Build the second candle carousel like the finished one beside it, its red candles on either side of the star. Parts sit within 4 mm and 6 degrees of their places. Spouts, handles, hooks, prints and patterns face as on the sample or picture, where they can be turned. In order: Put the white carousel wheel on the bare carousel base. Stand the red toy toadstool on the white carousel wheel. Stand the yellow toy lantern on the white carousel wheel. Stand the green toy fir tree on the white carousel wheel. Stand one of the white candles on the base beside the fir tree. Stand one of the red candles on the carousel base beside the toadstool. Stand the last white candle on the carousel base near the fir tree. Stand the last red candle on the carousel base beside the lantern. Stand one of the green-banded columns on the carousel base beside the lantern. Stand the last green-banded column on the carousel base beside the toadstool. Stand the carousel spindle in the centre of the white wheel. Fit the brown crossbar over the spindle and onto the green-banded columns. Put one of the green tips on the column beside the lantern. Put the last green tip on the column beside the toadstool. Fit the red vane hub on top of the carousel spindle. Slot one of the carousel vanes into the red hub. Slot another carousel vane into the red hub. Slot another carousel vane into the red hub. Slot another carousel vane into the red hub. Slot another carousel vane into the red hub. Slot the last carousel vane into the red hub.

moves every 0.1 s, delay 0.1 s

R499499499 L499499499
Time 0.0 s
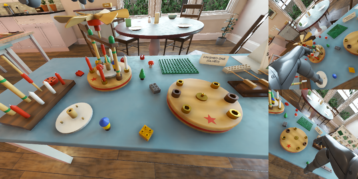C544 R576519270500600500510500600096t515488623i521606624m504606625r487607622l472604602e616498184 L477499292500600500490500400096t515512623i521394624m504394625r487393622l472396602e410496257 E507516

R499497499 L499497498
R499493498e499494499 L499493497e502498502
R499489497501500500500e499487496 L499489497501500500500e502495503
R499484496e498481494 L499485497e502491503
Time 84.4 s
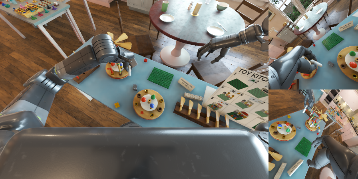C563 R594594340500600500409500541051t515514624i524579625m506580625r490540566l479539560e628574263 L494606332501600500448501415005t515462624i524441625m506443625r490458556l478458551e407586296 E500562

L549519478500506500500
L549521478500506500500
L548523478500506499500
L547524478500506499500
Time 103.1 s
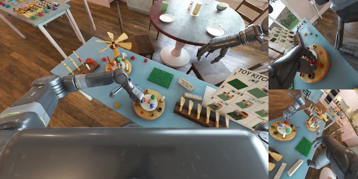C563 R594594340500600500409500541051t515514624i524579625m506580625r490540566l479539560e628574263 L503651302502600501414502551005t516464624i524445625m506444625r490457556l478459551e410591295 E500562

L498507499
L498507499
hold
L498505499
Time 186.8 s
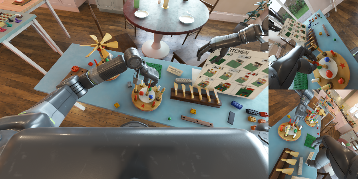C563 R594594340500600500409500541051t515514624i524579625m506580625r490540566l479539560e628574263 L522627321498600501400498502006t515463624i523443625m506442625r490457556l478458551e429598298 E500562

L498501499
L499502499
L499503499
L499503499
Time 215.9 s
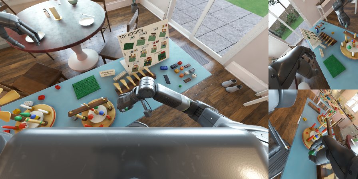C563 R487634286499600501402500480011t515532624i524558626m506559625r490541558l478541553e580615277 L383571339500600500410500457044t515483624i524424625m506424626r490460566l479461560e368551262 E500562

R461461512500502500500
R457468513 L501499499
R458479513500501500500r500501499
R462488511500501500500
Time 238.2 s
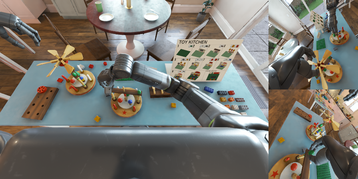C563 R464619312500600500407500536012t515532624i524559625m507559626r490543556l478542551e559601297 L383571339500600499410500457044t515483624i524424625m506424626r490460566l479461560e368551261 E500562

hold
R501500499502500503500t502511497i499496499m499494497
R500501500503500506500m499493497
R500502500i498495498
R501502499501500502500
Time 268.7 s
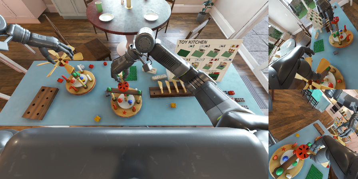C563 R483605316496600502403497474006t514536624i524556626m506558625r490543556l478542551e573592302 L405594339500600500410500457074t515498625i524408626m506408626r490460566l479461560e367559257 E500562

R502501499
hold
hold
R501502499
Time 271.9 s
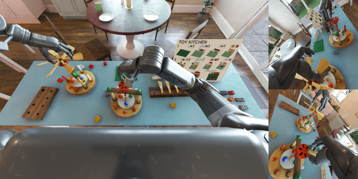C563 R490607317498600503420496560020t515530624i524564625m507565625r490540565l479539559e578599295 L405594339500600500410500457074t515498625i524408626m506408626r490460566l479461560e367559257 E500562

R504499497500514500500
R503500498500508500500
hold
hold
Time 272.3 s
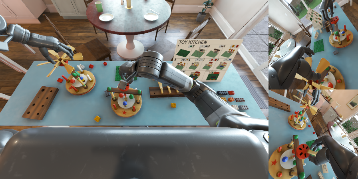C563 R491607316498600504432496573020t515530624i524564625m507565625r490540566l479539560e576601295 L405594339500600500410500457074t515498625i524408626m506408626r490460566l479461560e367559257 E500562

hold
R501495499
R500491499500498500500t500503500i500498500m500497500
R497491497498486499500t500505500i500496500m500495500
R494494495497476498500t500505500m500495500
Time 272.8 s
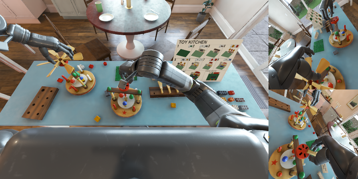C563 R491605316498600504431496572019t515530624i524564625m507564625r490540566l479539560e575600295 L405594339500600500410500457074t515498625i524408626m506408626r490460566l479461560e367559257 E500562

R496496496497481499500t500505500i500496500m500495500
R499499498499492500500t500504500i500496500m500495500
R501500499i500496500
R502501499500500500500t500503499i500499500m500498499l500500499
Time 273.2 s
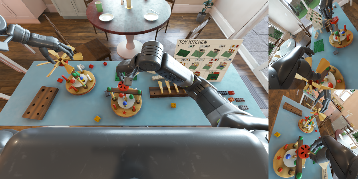C563 R489604314500600500416500554006t515537624i524559625m507558625r490540566l479539560e576598297 L405594339500600500410500457074t515498625i524408626m506408626r490460566l479461560e367559257 E500562

R502503499499501500500t501510497i499496499m499496498r500500498l500501498
R501504500498501501500t502516494i499493497m499493497r500500497l501500497
R500505500498501501500t502516494i499492497m499493497r500500497l501501497
R500505500498501501500t501510496i499496498m500496498r500500497
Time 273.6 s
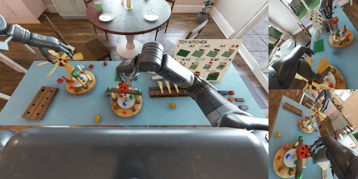C563 R489604314499600499416500554000t515544623i523555624m506553623r490540564l479539558e576598297 L405594339500600501410500457074t515498625i524408626m506408626r490460566l479461560e367559257 E500562

R499506500498501501500t501507497m500498499r500500497l500500498
R498508499499501500500t501501500i499499500m500501501r500500497l500500498
R499509499t501500500r500501498l500500498
R500508499499501500500l500501499
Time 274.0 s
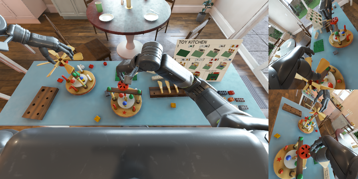C563 R488605315498600498417500556000t515545622i523555624m506552623r490540560l479540555e575599297 L405594339500600501410500457074t515498625i524408626m506408626r490460566l479461560e367559257 E500562

Rt501502499
R502507499t501504499
R502504498500499498500t501505498i500499499m501500500r499501499l500500499
R502501498501498498500i500499500
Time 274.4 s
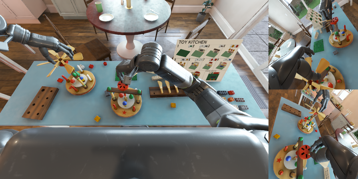C563 R487605315497600497417499556000t515543623i523553624m505551623r490541559l479541554e575599296 L405594339500600501410500457074t515498625i524408626m506408626r490460566l479461560e367559257 E500562

R501498498502498498500t501501499i500502500m500503501r500500501l500500501
R501496498502498498500t500492501i500506501m500509502l501498503
R502495501t499486502i501509501m500511502r500499507l501497504
R504496504t499487502i501508501m500509501l501498503
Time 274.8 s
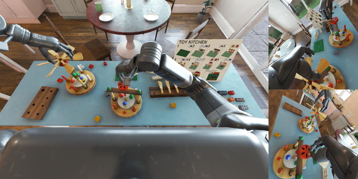C563 R488605314500600499416500554000t516542622i523556624m506555624r490541560l478540555e575598297 L405594339500600500410500457074t515498625i524408626m506408626r490460566l479461560e367559257 E500562

R504497503l500500502
R503498501
Rl500501501
hold
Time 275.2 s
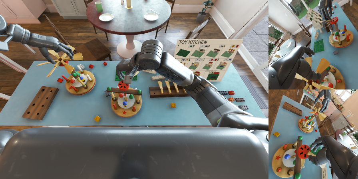C563 R489604316500600500416500554019t515530624i524564625m506564625r490541566l479538558e575597298 L405594339500600500410500457074t515498625i524408626m506408626r490460566l479461560e367559257 E500562

Rl500500501
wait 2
R504492500500499500500t500498500i500502500m500502500
R509486501500498500500
R524486503501495500500t500499500
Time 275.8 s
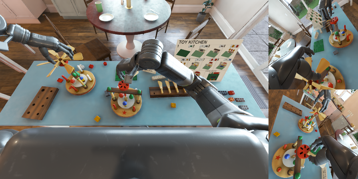C563 R489603316500600500416501554021t515529624i524565625m506565625r490541566l478539559e576597298 L405594339500600500410500457074t515498625i524408626m506408626r490460566l479461560e367559257 E500562

R538491506500493501500
R548498508500492501500
R552505509500491500500
R553512509500490500500
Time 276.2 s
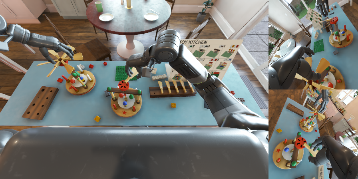C563 R502599319500600500411500546023t515528624i524566625m506566625r490541566l478539559e588594295 L405594339500600500410500457074t515498625i524408626m506408626r490460566l479461560e367559257 E500562

R551516509500490500500
R547520509500491500500e534500469
R546525509500491500500
R544530508500491500500
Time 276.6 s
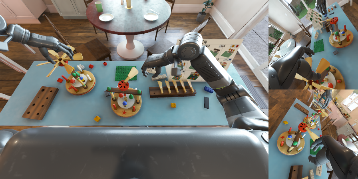C563 R523606323500600500406499533023t515528624i524566625m506566625r490541566l478539559e606593282 L405594339500600500410500457074t515498625i524408626m506408626r490460566l479461560e367559257 E500562

R542533507500490499500
R538537506500490499500
R534540506500491500500
R529544505500491500500
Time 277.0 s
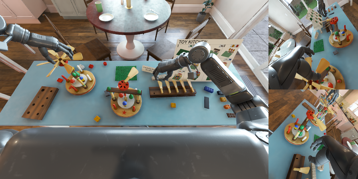C563 R540619326500600500402500520023t515528624i524566625m506566625r490541566l478539559e615593271 L405594339500600501410500457074t515498625i524408626m506408626r490460566l479461560e367558257 E500562

R524547504500490500500
R519549503501490500500
R514549502501491500500
R509545502501492500500
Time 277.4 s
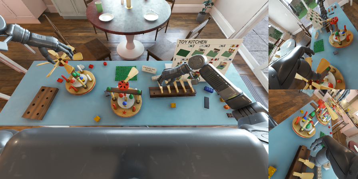C563 R551639328499600500400499506023t515528624i524566625m506566625r490541566l478539559e616596265 L405594339500600501410500457074t515498625i524408626m506408626r490460566l479461560e367558257 E500562

R505539501500493500500
R503530500500495499500
R501520500501497499500
R501510500
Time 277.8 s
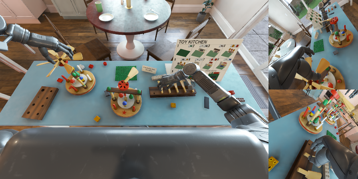C563 R553656329500600499400500496023t515528624i524566625m506566625r490541566l478539559e612600265 L405594339500600500410500457074t515498625i524408626m506408626r490460566l479461560e367558257 E500562

R500505499
R501501499500500500500
hold
R501499500
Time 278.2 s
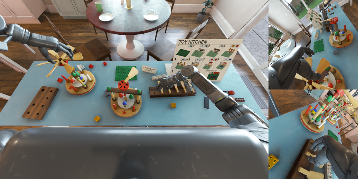C563 R553659329500600500400500495023t515528624i524566625m506566625r490541566l478539559e611602265 L405594339500600501410500457074t515498625i524408626m506408626r490460566l479461560e367558257 E500562

hold
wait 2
R500503501
R500508501
R500512501
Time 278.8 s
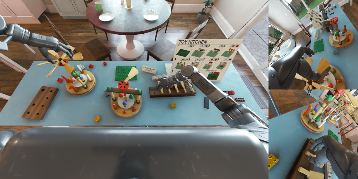C563 R553660329500600500400500495023t515528624i524566625m506566625r490541566l478539559e610602266 L405594339500600500410500457074t515498625i524408626m506408626r490460566l479461560e367558257 E500562

R500512500t500503500i500498500m500498500
R500509500t500505500i500495500m500495500
R501505499t500505500
R501502499t500504500i500495500m500495500
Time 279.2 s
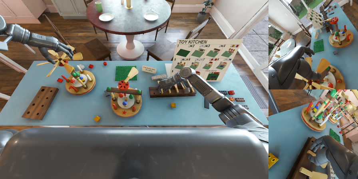C563 R553665330500600500400500495017t515531624i524563625m506563625r490541566l478539559e609603266 L405594339500600500410500457074t515498625i524408626m506408626r490460566l479461560e367558257 E500562

Rt500504500i500495500m500495500
Rt500504500i500495500m500495500
Rt500499500i500495500m500498500
Rt501505498i499498499m500498499
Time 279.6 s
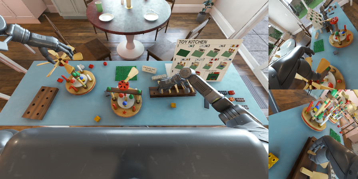C563 R553665330500600500400500495009t515534625i524558626m506558626r490541566l478539559e608604266 L405594339500600500410500457074t515498625i524408626m506408626r490460566l479461560e367558257 E500562

R501500500t502514495i498495497m500495497r500500498l501501498
Rt502522492i498492496m500492495r500500497
Rt502521492i498490496m499491495r500500497l501501497
Rm499491496r500500497
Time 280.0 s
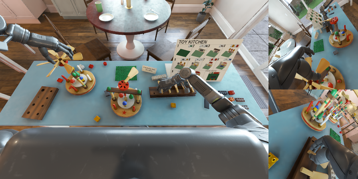C563 R553665330500600500400500495007t515536624i524558625m507558625r490541564l479539557e608604266 L405594339500600500410500457074t515498625i524408626m506408626r490460566l479461560e367558257 E500562

Rr500500497l501500498
R500499500t502519493r500500497l500500498
R500499501r500500497l500500498
hold
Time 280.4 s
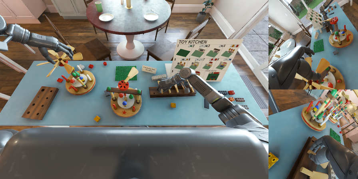C563 R553665330500600500400500495007t515536624i524558625m506558625r490541560l479540554e608604266 L405594339500600500410500457074t515498625i524408626m506408626r490460566l479461560e367558257 E500562

Rr500501497l500501498
hold
hold
R500488499r500501498l500501499
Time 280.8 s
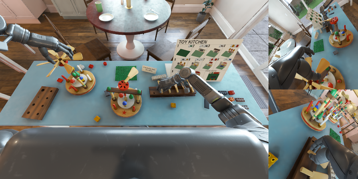C563 R553665330500600500400500495007t515536624i524558625m506558625r490541557l478541552e608604266 L405594339500600500410500457074t515498625i524408626m506408626r490460566l479461560e367558257 E500562

R500474499500499500500
R499459499500497501500
R496450499500496501500
R492445498500495501500
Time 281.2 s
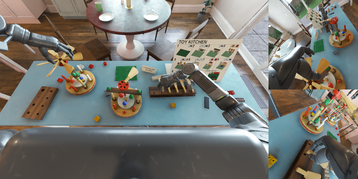C563 R552653330499600500400499493007t515536624i524558625m506558625r490542556l478542551e611601266 L405594339500600500410500457074t515498625i524408626m506408626r490460566l479461560e367558257 E500562

R487445498500495501500
R483446498500495501500
R479448497500495501500
R475450497500494501500
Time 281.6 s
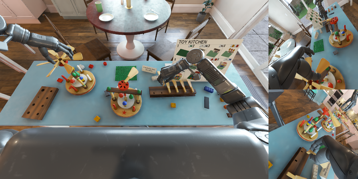C563 R546630329498600501401498485007t515536624i524558625m506558625r490542556l478542551e612595272 L405594339500600500410500457074t515498625i524408626m506408626r490460566l479461560e367558257 E500562

R471452496500494501500
R467455495500495500500
R464457495500495500500
R461460494500495501500
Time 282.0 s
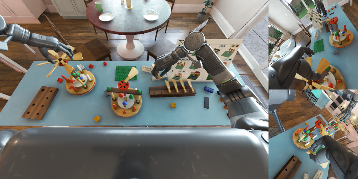C563 R533611327498600501403498478007t515536624i524558625m506558625r490542556l478542551e607592282 L405594339500600500410500457074t515498625i524408626m506408626r490460566l479461560e367558257 E500562

R458463493501495502500
R455468492501495501500
R453471491500495501500
R451477490500495501500
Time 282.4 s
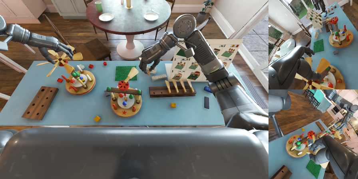C563 R515596325497600502405498470007t515536624i524558625m506558625r490542556l478542551e595588295 L405594339500600500410500457074t515498625i524408626m506408626r490460566l479461560e367558257 E500562

R449482488500495501500
R448491487501495501500
R450501487501495502500
R459515489500496502500
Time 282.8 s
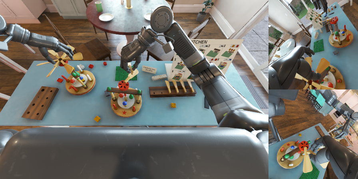C563 R493591320496600502407497463007t515536624i524558625m506558625r490542556l478542551e578585305 L405594339500600500410500457074t515498625i524408626m506408626r490460566l479461560e367558257 E500562

R473524492500496501500
R487525496
R496519498t501519493i498491497r500501500
R501512499501500501500
